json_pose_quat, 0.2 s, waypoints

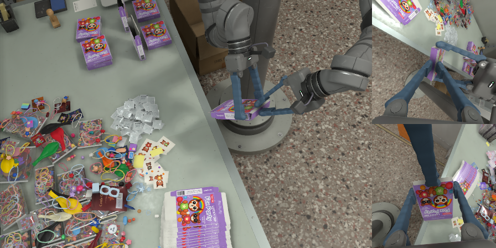R 558 -113 205, 61 16 -78, 68 -61 41, 101. L 575 -84 226, -18 -64 -74, -72 -43 54, 10. Camera 1079 -239 1013, -51 -6 -86, 2 100 -8
{"right": {"position": [0.558, -0.113, 0.205], "rotation": [0.074, 0.836, 0.437, 0.324], "gripper": 0.101}, "left": {"position": [0.575, -0.084, 0.226], "rotation": [0.352, 0.842, -0.403, 0.064], "gripper": 0.010}}

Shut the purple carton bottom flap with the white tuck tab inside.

{"right": {"rotation": [0.074, 0.839, 0.431, 0.324], "gripper": 0.088}, "left": {"position": [0.572, -0.087, 0.229], "rotation": [0.351, 0.842, -0.405, 0.065]}}
